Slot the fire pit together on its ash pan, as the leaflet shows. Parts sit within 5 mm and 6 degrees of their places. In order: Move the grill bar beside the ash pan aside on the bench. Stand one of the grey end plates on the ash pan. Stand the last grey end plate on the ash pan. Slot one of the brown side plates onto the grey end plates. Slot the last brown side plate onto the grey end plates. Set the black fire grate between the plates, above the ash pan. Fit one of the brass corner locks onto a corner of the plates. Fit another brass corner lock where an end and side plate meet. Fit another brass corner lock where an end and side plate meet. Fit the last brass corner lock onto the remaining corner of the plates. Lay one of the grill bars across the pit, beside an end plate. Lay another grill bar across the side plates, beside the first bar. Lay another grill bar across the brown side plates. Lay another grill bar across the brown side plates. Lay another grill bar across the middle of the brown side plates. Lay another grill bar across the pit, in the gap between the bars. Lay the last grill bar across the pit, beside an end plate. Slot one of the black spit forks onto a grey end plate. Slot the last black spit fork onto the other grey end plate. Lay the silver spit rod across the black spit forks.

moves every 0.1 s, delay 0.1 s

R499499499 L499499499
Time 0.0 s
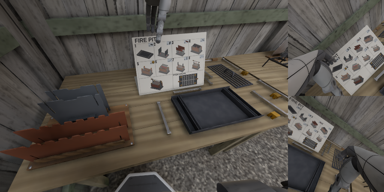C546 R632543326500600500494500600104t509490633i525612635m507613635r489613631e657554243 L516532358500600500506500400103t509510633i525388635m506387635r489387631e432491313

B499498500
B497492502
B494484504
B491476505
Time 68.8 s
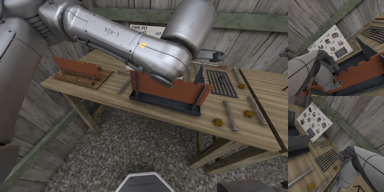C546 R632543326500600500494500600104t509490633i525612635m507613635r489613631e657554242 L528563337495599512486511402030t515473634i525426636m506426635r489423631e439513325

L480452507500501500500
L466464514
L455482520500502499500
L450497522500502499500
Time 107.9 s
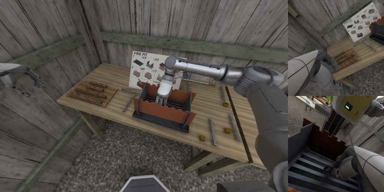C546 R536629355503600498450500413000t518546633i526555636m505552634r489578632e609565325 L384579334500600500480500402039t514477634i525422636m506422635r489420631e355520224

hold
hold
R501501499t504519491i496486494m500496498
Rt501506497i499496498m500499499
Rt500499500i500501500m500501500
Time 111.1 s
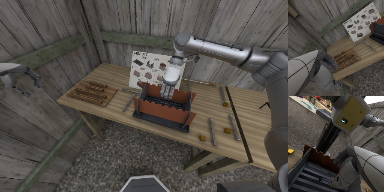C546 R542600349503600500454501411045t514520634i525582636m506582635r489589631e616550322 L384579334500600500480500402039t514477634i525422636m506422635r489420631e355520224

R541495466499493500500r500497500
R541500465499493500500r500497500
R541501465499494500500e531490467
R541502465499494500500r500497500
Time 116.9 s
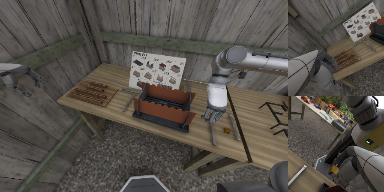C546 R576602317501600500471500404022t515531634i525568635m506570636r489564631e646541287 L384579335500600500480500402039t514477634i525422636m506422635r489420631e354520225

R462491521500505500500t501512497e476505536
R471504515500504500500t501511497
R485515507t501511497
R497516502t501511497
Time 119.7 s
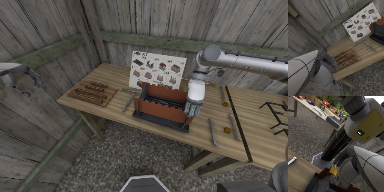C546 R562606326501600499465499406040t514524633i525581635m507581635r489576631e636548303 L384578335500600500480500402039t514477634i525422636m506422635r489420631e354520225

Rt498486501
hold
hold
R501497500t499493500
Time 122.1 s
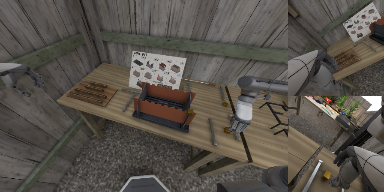C546 R631639321499600500459500409046t514520634i525582635m507582635r489582631e652546272 L384579335500600500480500402039t514477634i525422636m506422635r489420631e354520225

hold
hold
R500499499
hold
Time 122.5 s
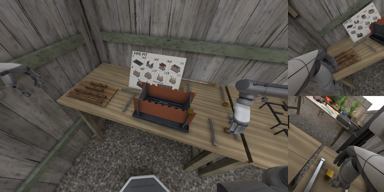C546 R631642321500600500459500409046t514520634i525582635m507582635r489582631e652548273 L384579335500600500480500402039t514477634i525422636m506422635r489420631e354520225

R500505500t500503500i500496500m500497500r500496500
R499514500500501500500t501507500i500493500m500494500r500493500
R499521499500502500500t502509500i500490500m500491500r500490500
R500521499t502511500i500490500m500489500r500490500
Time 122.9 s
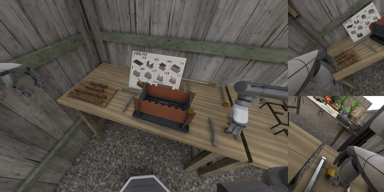C546 R631646321500600500458500409037t514524634i525577636m507578635r489577631e652550274 L384579335500600500480500402039t514477634i525422636m506422635r489420631e354520225

R500515499t501503500i500495500m500495500r500495500
R500506499t500503500m500496500r500496500
Rt500503499i500497499m500499500r500496500
Rt501514497i499492498m500497499r500495500
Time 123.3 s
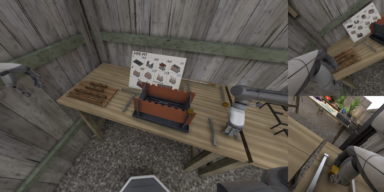C546 R631651321500600500457500410024t515530634i525570636m507570635r489569631e652554275 L384579335500600500480500402039t514477634i525422636m506422635r489420631e354520225

Rt502522493i499487496m500495498
Rt502521493m500494497
Rt502520493i499487496m500493497r500498500
Rt501518495
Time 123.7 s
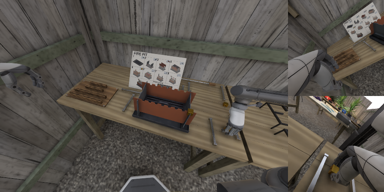C546 R631651321500600500457500410021t516533634i525569635m507570635r489565631e652554275 L384579335500600500480500402039t514477634i525422636m506422635r489420631e354520225

Rt501517495i498488497m499493498
Rt501516495
Rt501516495i498490497m499494498
R500493499t501514496i499491497m500495498
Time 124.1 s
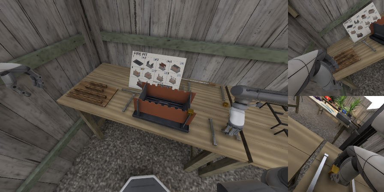C546 R631651321500600500457500410021t516532634i525569636m506570635r489563631e652554275 L384579335500600500480500402039t514477634i525422636m506422635r489420631e354520225

R500482499t501512497
R500469499t501512497i499492498
R500457498t501511497m500496499
R500448499t501512497
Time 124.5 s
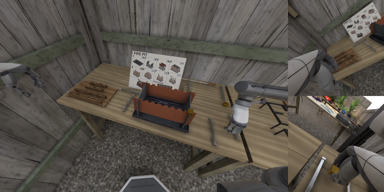C546 R631642321500600500457500410021t515532634i525569636m507570635r489563631e652550273 L384579335500600500480500402039t514477634i525422636m506422635r489420631e354520225

R499445499t501511497
R495445500499501500500t500511497
R488447502499504500500t500510498i500493498
R476454504499508500500t500510498
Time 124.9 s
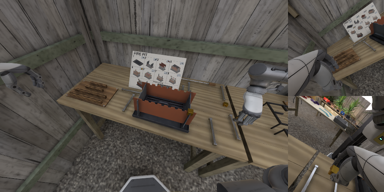C546 R630619321500600500456501410021t515532634i525569636m507570636r489563631e653539268 L384579335500600500480500402039t514477634i525422636m506422635r489420631e354520225

R464463507500512500500t500510498
R454474509500514501500t500509497i499494498e496495511
R448484510499516501500t500509498m500497499
R446489510499517501500t500508498i499495499
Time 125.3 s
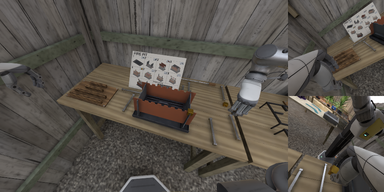C546 R614605325501600500441501419022t515531634i525568635m507570635r489563631e652535268 L384579335500600500480500402039t514477634i525422636m506422635r489420631e354520225

R445491510500517501500t501510498
R445492510500517501500t501510497i499494498
R445491510500518501500t501510497
R445491510500518502500t500509498
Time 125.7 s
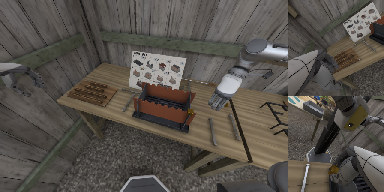C546 R591602330501600499423500436022t515531634i525569636m507570636r489563631e650536275 L384579335500600500480500402039t514477634i525422636m506422635r489420631e354520225

R445491510501517502500t501510497m499496498e491503522
R445492510501517501500t501512497i499493498
R445491510500518501500t501513496
R445491510500518502500t501514497i499492498m500495499
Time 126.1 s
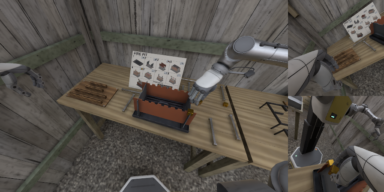C546 R568598334501600499409501458021t515531634i525569635m506570635r489563631e647538284 L384579335500600500480500402039t514477634i525422636m506422635r489420631e354520225

R445491510501517502500t501515496
R445491510501517502500t501515496i499491497m500495498e482501529
R445491510501518502500t501513496
R445491510501518501500t501512497i499492498
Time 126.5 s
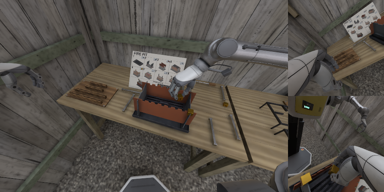C546 R545594339500600499402500482021t515532634i525569635m506570635r489563631e640539295 L384579335500600500480500402039t514477634i525422636m506422635r489420631e354520225

R445491510500517501500t501512497
R445491510500517502500t501512497
R445491509501517502500t501512497
R445494509501517501500t500512497m500496499e463501534
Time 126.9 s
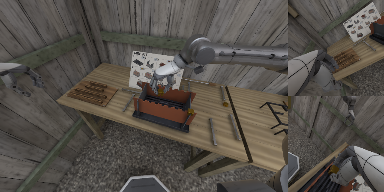C546 R522591344500600498400500508021t515531634i525569636m506570635r489563631e630540309 L384579335500600500480500402039t514477634i525422636m506422635r489420631e354520225

R445498509501517501500t500511497e458503534
R452508508501515502500t500511497i499493498e461511529
R463523506501512502500t500511497
R478531503501507502500t500510497
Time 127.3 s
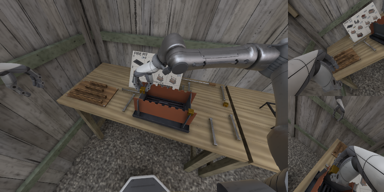C546 R501592348499600498405500530021t515531634i525569636m507570635r489563631e614541323 L385579335500600500480500402039t514477634i525422636m506422635r489420631e355520224

R491529501501503501500t500510497
R498520499t500510497
R500509498t500511497
Rt500512497
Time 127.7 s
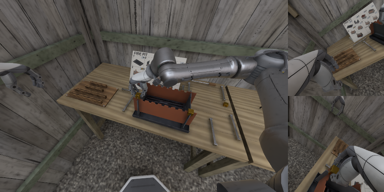C546 R496603349499600499406499534022t515531634i525569636m507570635r489563631e608550327 L385579334500600500480500402039t514477634i525422636m506422635r489420631e354520224

Rt500512497
Rt500512497i499492498
R501501499t500512497m500495498
R501505497500501501500t500512497
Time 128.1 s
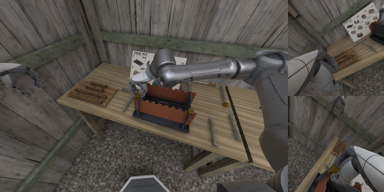C546 R496603349498600499406499534021t515531634i524569636m507570635r489563631e608551327 L385579335500600500480500402039t514477634i525422636m506422635r489420631e355520224

R501509497t500512497
R502510497t500512497
R502508498t500512497i500493498
Rt500511497
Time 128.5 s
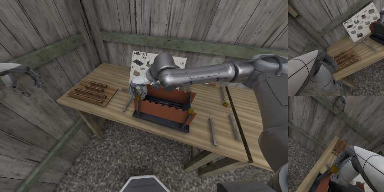C546 R496607349498600499406498535021t515531634i524569636m507569635r489563631e609554327 L385579335500600500480500402039t514477634i525422636m506422635r489420631e355520224

Rt500511497
Rt500511497
Rt500511497
Rt500506499i499496499m500498499
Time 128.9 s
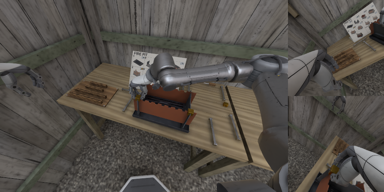C546 R496607349498600499406498535021t516532633i525569636m507570635r489563631e609554327 L385579335500600500480500402039t514477634i525422636m506422635r489420631e355520225

Rt500500501i499500500m500499500
R501504499t500499500i500501500m500501500r500501500
Rt500499500
Rt500498500i501500500m500501500r500502500
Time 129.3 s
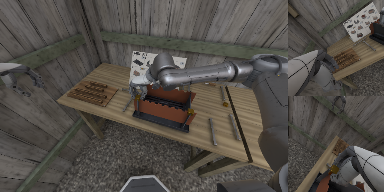C546 R496607349498600499406499535024t515531633i525571636m507571636r489564631e608554327 L385579335500600500480500402039t514477634i525422636m506422635r489420631e355520225

Ri500501499r500502500
Rt499494500i500505499m500505499r500506500
Rt498488500i499511499m500508499r500510500
Rt497484501m500509500r500515500
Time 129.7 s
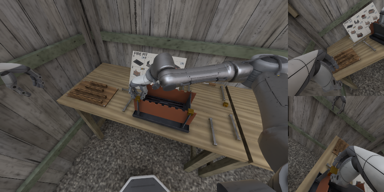C546 R496607349498600499406498535028t515530633i525574635m507574635r489568631e608554327 L385579335500600500480500402039t514477634i525422636m506422635r489420631e355520225

Rt497482501i500506500r500511500
Rt499493501r500507500
Rt500502500
Rt500503501
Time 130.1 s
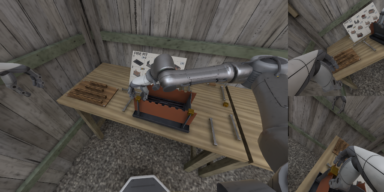C546 R496608349498600499406498535049t513516634i525582635m507582635r489582632e609555327 L385579335500600500480500402039t514477634i525422636m506422635r489420631e355520224

Rt500503500
R501493499
R501483499
R506472500500501500500
